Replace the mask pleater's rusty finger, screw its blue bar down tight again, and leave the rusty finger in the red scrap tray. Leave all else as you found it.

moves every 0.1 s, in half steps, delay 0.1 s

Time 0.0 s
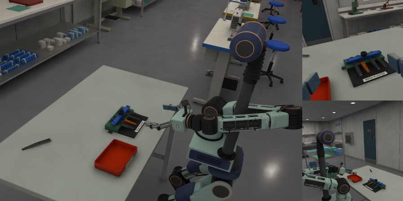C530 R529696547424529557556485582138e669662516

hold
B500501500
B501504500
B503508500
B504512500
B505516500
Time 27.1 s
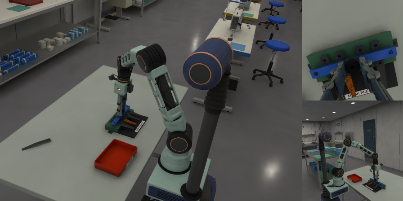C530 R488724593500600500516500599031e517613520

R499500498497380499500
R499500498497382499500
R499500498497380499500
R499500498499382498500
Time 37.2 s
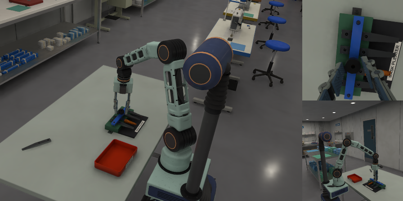C530 R487723592500600500600500504041e535610532

R503500501500550500500
R500500500500594500500
R499500498500614500500
R500500500500618500500
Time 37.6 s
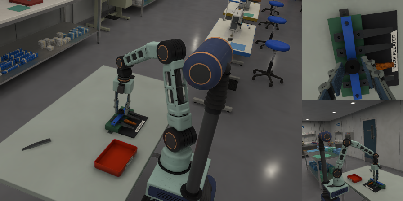C530 R488723592500600500585500448041e533610531

R500500500500616500500
R500502500500616500500
R500500500502616499500
R500500500502618499500e483502486
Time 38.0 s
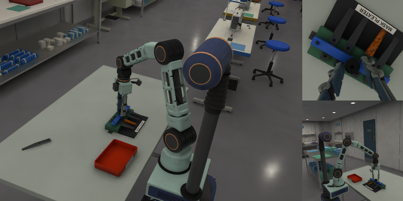C530 R488723592500600500513500401041e531610530

R500500500501618502500
R500500500501616502500
R500500500500618500500
R500502500500618500500
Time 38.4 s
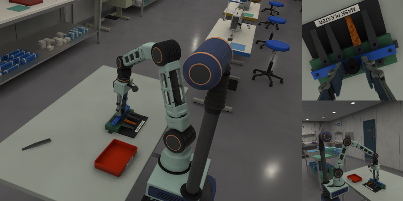C530 R488723592500600500439500420041e528611527

R500500500500616500500
R500500500500616500500
R500500500500618500500
R500500500500616500500
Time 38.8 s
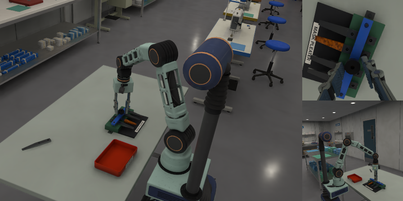C530 R488724592500600500400500509041e525611526

R500500500503616501500
R499500498502616499500
R499500498500616500500
R501500502501616502500
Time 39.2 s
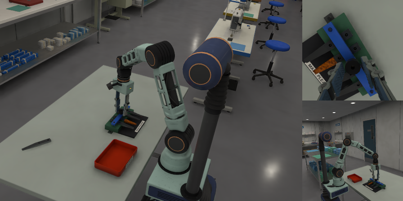C530 R487723592500600500435501576041e521612523

R500500500503616501500
R500500500502618499500
R500502500500616500500
R500500500500618500500e467512480
